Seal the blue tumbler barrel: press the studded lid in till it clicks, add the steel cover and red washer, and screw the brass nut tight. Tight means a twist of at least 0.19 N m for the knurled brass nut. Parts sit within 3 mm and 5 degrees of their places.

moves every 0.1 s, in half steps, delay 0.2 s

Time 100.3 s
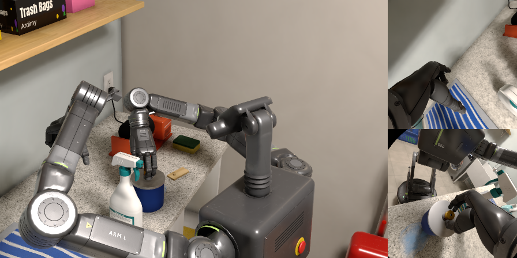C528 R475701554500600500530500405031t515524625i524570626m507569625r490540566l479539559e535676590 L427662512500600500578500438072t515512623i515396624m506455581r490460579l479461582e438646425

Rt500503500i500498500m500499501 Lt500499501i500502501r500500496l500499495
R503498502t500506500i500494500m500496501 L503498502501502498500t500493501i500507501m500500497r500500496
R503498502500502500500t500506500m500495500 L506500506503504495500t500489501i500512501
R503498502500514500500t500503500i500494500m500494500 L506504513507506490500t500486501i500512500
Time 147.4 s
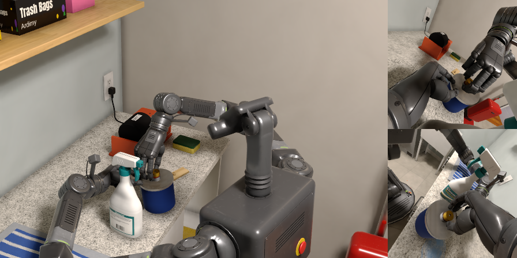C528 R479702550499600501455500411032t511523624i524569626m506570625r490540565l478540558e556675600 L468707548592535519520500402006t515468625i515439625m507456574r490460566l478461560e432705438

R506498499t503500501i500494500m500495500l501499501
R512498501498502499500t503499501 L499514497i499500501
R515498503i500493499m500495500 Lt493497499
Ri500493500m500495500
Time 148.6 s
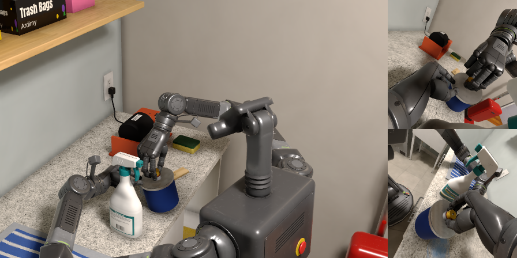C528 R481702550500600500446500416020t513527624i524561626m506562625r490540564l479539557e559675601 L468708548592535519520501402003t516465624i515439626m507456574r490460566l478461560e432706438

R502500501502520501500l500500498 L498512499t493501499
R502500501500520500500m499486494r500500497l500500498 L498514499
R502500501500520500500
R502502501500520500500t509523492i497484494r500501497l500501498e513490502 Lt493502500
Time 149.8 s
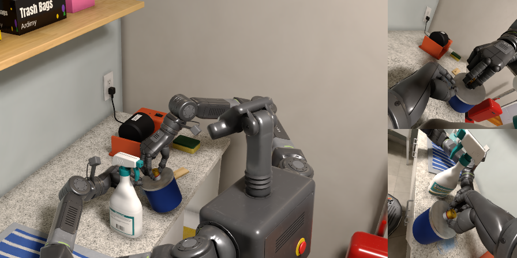C528 R481701550500600499417500445017t510529623i524561626m505562625r490542557l478542551e565671602 L468709548592535519520501402000t516463624i516441625m507456574r490460566l478461560e433706438

R503502502500522500500e508486498 L499514497t492508502i498498501
R502500501500522500500 Lt491509501i499499500
R502500501500522500500t512521493i495480492m501492496 Lt490510501
R501500498500520500500i495475491m501494498 L501510496t489509501i500501500
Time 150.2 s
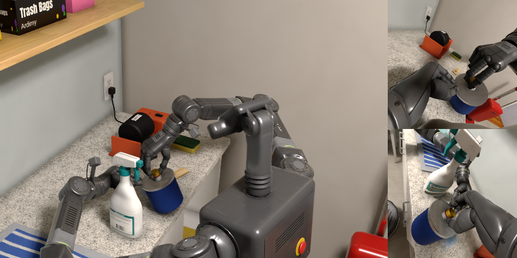C528 R481702550500600500410500457015t513531623i526564626m505558624r490543556l478542551e567669602 L467709548592535519521500402000t518463624i515439626m507456574r490460566l478461560e433707438

R502498497500520500500t498511496i499489497 L499512497t488502499
R501498498502520501500t496510497m500498500
R501498498500520500500t497512496i498489497m500497500 L503510499t488499499
R501498498500512500500t499512495i497488496m500496499 L503510499
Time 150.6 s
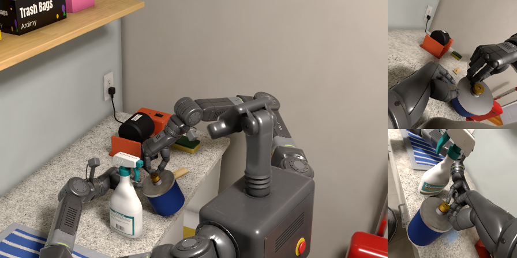C528 R481702551500600500404500471000t520544619i523553624m506548620r490543556l478542551e568667602 L467710548592535519521500402009t518472625i515440626m507456574r490460566l478461560e433707438

Rt499513495i497487495 L504512498t488497499
R503498499t500514495i497486495m499496499 L506512499
Rt500514494 Lt488497499
Rt499506498i499489497m500499501r499501498l500501498 L504510501
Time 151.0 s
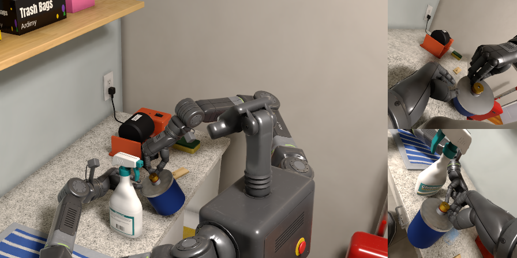C528 R481702551500600500402500478000t518545620i523553625m506546620r490543556l478542551e568666602 L467711548592535519520500402007t517470625i515440626m507456574r490460566l478461560e433707438

Rt498499500i501493498m501503502 L504512501t489498499
R501496498t497493502i501497499m501505503l500500499 Lt489499498
R501488498t497495501i500498499r500500502l501499502 L506510499
R503480499r500499504l501498504 L506510499
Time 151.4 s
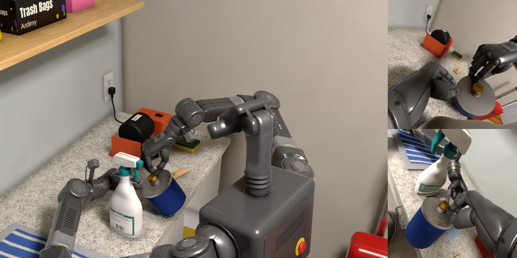C528 R481702551500600500402500478000t518543621i524551626m506546622r490543554l478543549e568666602 L467711548592535519520500402004t516466625i515440626m507456574r490460566l478461560e433707438

R502472501m500501501r500499504 L506512499
R502470501t500503500i499497499m500499500r500499503l501499503 Lt492504500
R503474499t499495501i500501500m500501501r500498506l501499505
R504482498t499499502m500501501r500498507l501498506 Lt495507502
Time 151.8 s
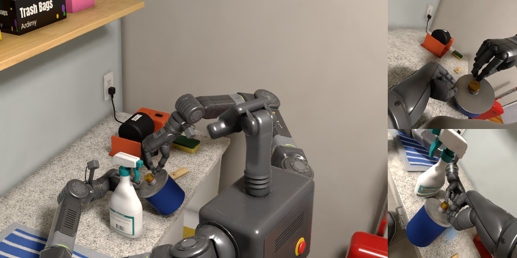C528 R480698551500600500402500478000t515539622i524550625m506550624r490542558l478541553e567665601 L466712548591535519521500402000t513462623i515440626m507456574r490460566l478461560e433708438

Rr500499506l500499505 L508506498t496508502
Rt500503501i500500501 Lt497509502
Rt500505500 Lt498509502
Rt500505500i500499500 Lt498508502
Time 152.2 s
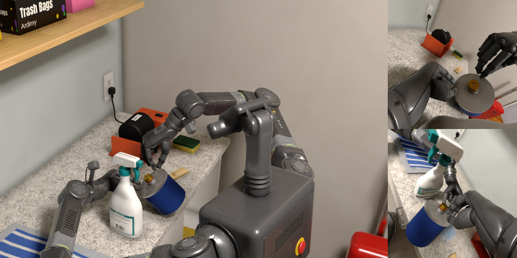C528 R481695551500600500402500478000t515537624i524551625m506551625r490540565l479539559e567663601 L467712548591536519521500402000t511463623i515440626m507456574r490460566l478461560e433708438

Rt501504499i499497499m500498499 Lt499507502
Rt501507497i499496498m500496498r500500497l501500497 Lt499505501
Rt501505498i499497499m500497499 Lt499503500
Rt501504499r500500497 Lt499500500
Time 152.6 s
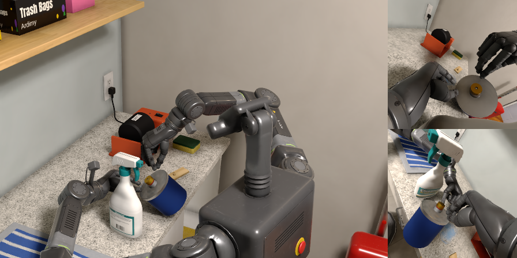C528 R481695551500600500402500478000t515541624i524550626m506551625r490540566l478539560e567663601 L467713548591536519520500402008t513470625i515440626m507456574r490460566l478461560e433708437

Rr500500497l500501498 Lt500498500
Rr500501498 Lt500497500
Ri500498499r500501498 Lt501496499
Rt500504499l500500499 L503498499
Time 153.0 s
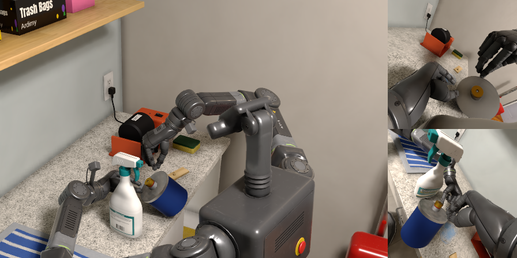C528 R481695551500600500402500478000t515541624i523550626m506550625r490540562l479539556e567663601 L467713548591536519520500402009t513472626i515440626m507456574r490460566l478461560e433708438

Lt501497499
Lt501498500
Rt500502499i499500500m500500499l501500500 Lt501499500
Rt500493500i501508501m500508500r500500502l501500502 Lt501499500
